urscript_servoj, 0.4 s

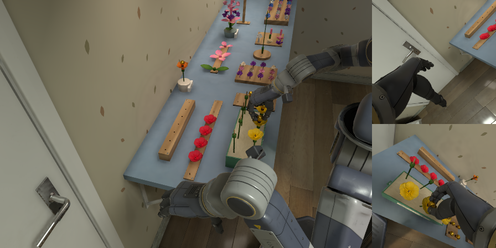R joints 51 55 -96 126 29 -89 54, 383 -104 154, -6 -6 -100, 97 25 -8, 15, tips 16 32 125, 24 62 125, 6 62 126, -10 43 56, -22 42 51. L joints 90 52 -37 119 67 -111 -4, 334 422 303, 0 0 -100, -100 0 0, 96, tips 15 12 123, 21 -106 124, 4 -106 125, -13 -107 122, -28 -104 102. Torso joints 590. Base. Camera 148 676 872, 43 -59 -69, -84 -54 -6
servoj([0.8823, 0.9535, -1.6776, 2.2011, 0.5016, -1.5557, 0.9380]) # right
rq_move(215) # right
set_thumb([0.016, 0.032, 0.125]) # right
set_index([0.024, 0.062, 0.125]) # right
set_middle([0.006, 0.062, 0.126]) # right
set_ring([-0.010, 0.043, 0.056]) # right
set_little([-0.022, 0.042, 0.051]) # right
servoj([1.5735, 0.8995, -0.6399, 2.0701, 1.1657, -1.9425, -0.0701]) # left
rq_move(0) # left
set_thumb([0.015, 0.012, 0.123]) # left
set_index([0.021, -0.106, 0.124]) # left
set_middle([0.004, -0.106, 0.125]) # left
set_ring([-0.013, -0.107, 0.122]) # left
set_little([-0.028, -0.104, 0.102]) # left
set_torso([0.590])
set_base([0.000, 0.000, 0.0000])

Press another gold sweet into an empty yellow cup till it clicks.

servoj([0.8823, 0.9521, -1.6804, 2.1989, 0.5001, -1.5537, 0.9377]) # right
rq_move(197) # right
set_thumb([0.016, 0.028, 0.125]) # right
set_index([0.024, 0.065, 0.125]) # right
set_middle([0.006, 0.065, 0.126]) # right
